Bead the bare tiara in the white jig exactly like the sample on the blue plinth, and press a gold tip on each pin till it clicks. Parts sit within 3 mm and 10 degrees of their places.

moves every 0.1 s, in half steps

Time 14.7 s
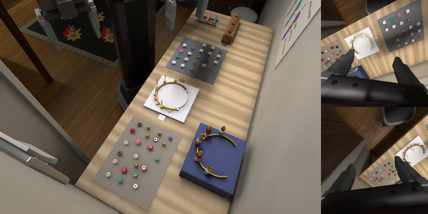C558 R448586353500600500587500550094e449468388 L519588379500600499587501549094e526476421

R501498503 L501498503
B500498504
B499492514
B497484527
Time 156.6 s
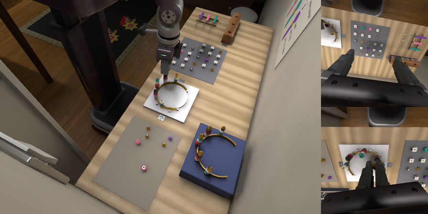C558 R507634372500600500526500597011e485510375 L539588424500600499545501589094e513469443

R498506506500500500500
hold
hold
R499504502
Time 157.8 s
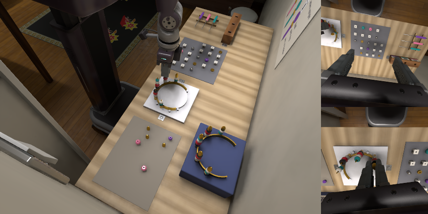C558 R507638373499600500526500597011e487514376 L539588424500600499545501589094e513469443

R497512501
R497514501
R499510502
R499508502
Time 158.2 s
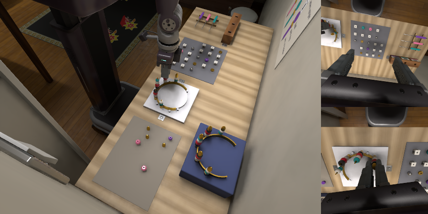C558 R507640373500600500526500597011e487515376 L539588424500600499545501589094e513469443

hold
hold
R498504499
R497498501500500500510
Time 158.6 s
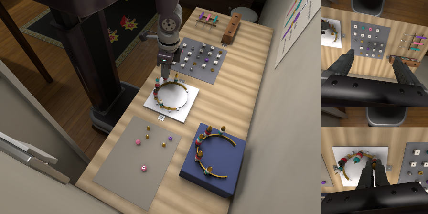C558 R507640373500600500526500597011e487515376 L539588424500600499545501589094e513469443

R499498502500500500508
R499494502
R497480501
R497466501
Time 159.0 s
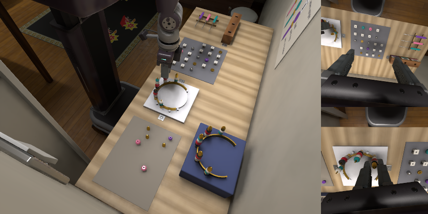C558 R507638373500600500525500597019e487514376 L539588424500600499545501589094e513469443

R499462497500496500500
R498468492500492500500
R497482469500486500500
R497498444500482500500
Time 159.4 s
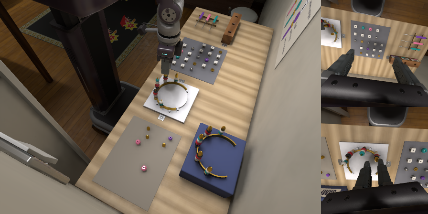C558 R507631370500600500519500598019e484508374 L539588424500600499545501589094e513469443

R497510423500482500500
R495516409500482500503
R495520402499482502500
R496522403497482501500
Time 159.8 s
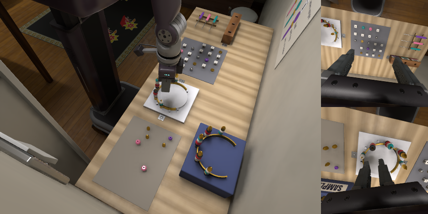C558 R507634354500600501507499600022e484512361 L539588424500600499545501589094e513469443

R496524403498482499500
R494524403498482499500
R495526402497480501500
R495526405497480501500e488546450 Le499500497
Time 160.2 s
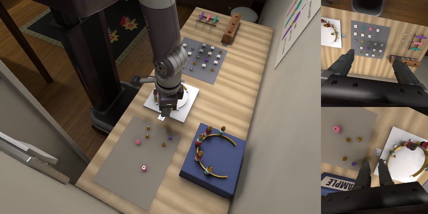C558 R506640333500600502493498600022e483520347 L539588424500600499545501589094e513469443

R497528406496482499500
R495528412496482499500
R496522432497486501500
R498516453498490499500
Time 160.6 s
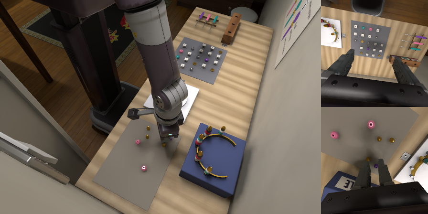C558 R506646312500600501478499598022e480529338 L539588424500600499545501589094e513469443

R499508477
R499502494497498501500
hold
hold
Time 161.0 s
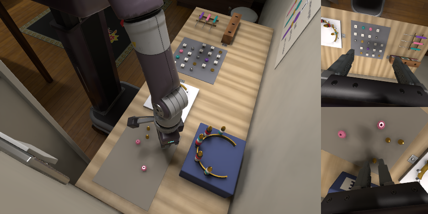C558 R506648309500600500476500597022e480531336 L539588424500600499545501589094e513469443

R499510502
R499524502
R499528502
R499524502
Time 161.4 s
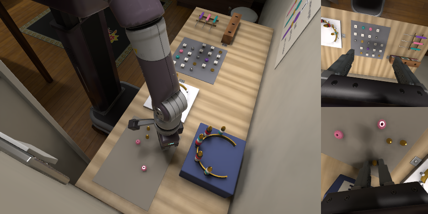C558 R506652309499600500476500597022e481535336 L539588424500600499545501589094e513469443

R499518502
R499508502
R499502502
hold
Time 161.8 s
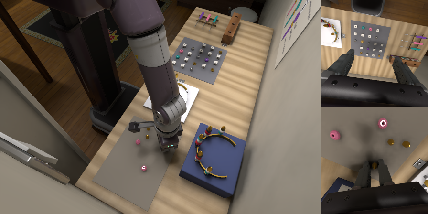C558 R506655309500600500476500597022e481538335 L539588424500600499545501589094e513469443

hold
R499498502500500500478
hold
hold
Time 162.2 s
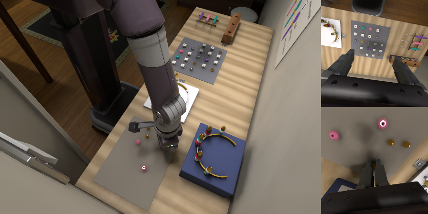C558 R506655309499600500476500597011e481538335 L539588424500600499545501589094e513469443

hold
R501494503
R499482504
R499470509
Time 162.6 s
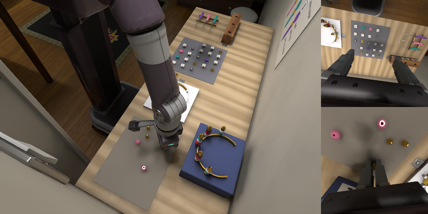C558 R506653309500600500476500597011e481537336 L539588424500600499545501589094e513469443

R496462531500504500500
R493458556500508500500
R490454578500514500500
R489454594502516501500
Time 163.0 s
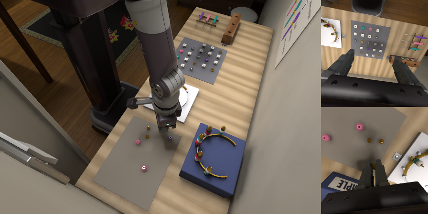C558 R504644322500600499483501599011e481525342 L539588424500600499545500589094e513469443

R489456601503518499500
R489458604503518499500
R489462604502518501500
R488464606502520501500
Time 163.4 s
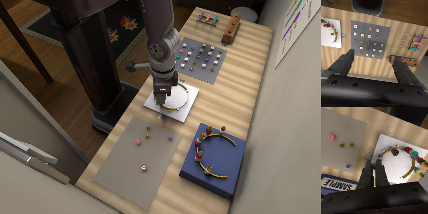C558 R502635344500600498497502600011e481513356 L539588424500600499545500589094e513469443

R486470605503520499500
R487478600503518499500
R489488583504514501500
R493496560504510501500
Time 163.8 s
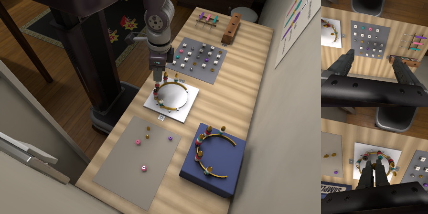C558 R500631363500600499509501600011e480507368 L539588424500600499545501589094e513469443

R496500531
R498500511500502500500
Re496502502
hold
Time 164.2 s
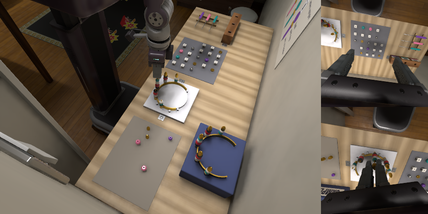C558 R499631365500600500511500599011e480507371 L539588424500600499545501589094e513469443

hold
hold
hold
hold
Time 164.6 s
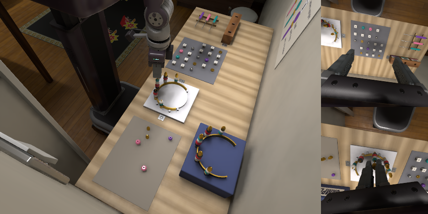C558 R499631365500600500511500599011e480507371 L539588424500600499545501589094e513469444

R500500500
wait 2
R497498501
hold
R497502501
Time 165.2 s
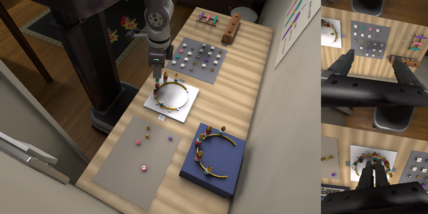C558 R499631365500600500511500599011e480507371 L539588424500600499545501589094e513469444

R498508503
R498512503
R499510502
R497508501
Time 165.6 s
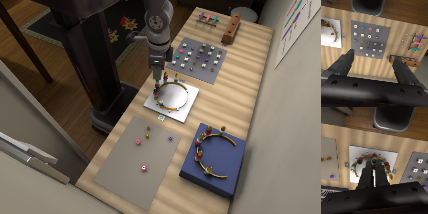C558 R499633366499600500511500599011e481509371 L539588424500600499545501589094e513469444

R497506501
R499506502
R499508502
R497510501
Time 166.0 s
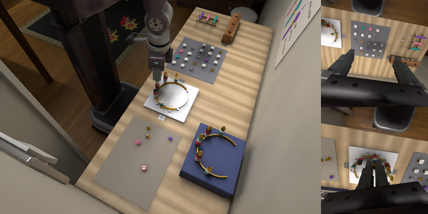C558 R499635365500600500511501599011e482510371 L539588424500600499545501589094e513469444

R497512501
R497514501
R497514501
R499510502
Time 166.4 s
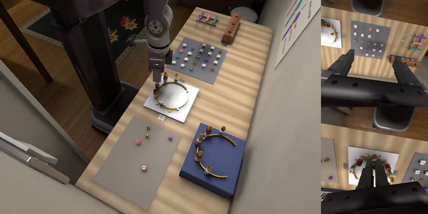C558 R499636365500600500511500599011e482511370 L539588424500600499545501589094e513469444

hold
hold
hold
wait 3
R497504501
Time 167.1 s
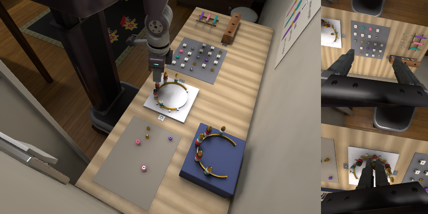C558 R499636365500600499511501599011e483511370 L539588424500600499545501589094e513469444

R497500501503500499510
R499498502502500501508
R499496502500500500500
R497488501
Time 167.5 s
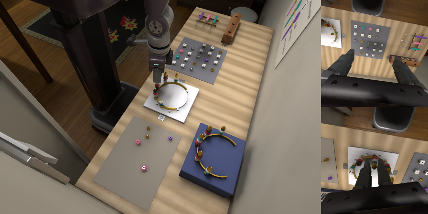C558 R499636365499600500511500599019e483511370 L539588424500600499545501589094e513469444

R497476501
R498470499500508500500e483476503
R497470493500516500500e480476501
R494476477500526500500
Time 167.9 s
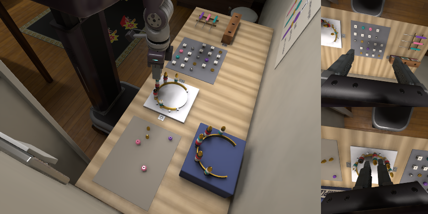C558 R499631365500600500515500599019e479506370 L539588424500600499545501589094e513469444

R491486460500532500500
R488500443499536502500
R486510435499536502503
R485516429498534499500
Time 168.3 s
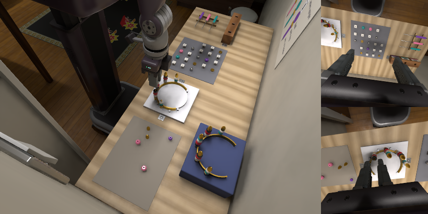C558 R497630353500600501541499591022e478506363 L539588424500600499545501589094e513469443

R485522429498534499500
R486526432499536502500
R486530435499536502500
R486534435497536501500
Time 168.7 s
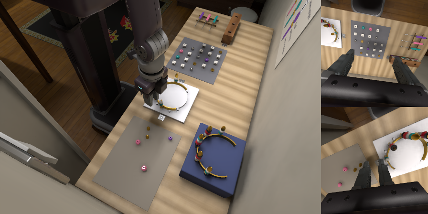C558 R495636338500600501564499577022e476513352 L539588424500600499545501589094e513469443

R487538438497536501500
R489540446497536501500
R492538456497534501500
R494530469497528501500
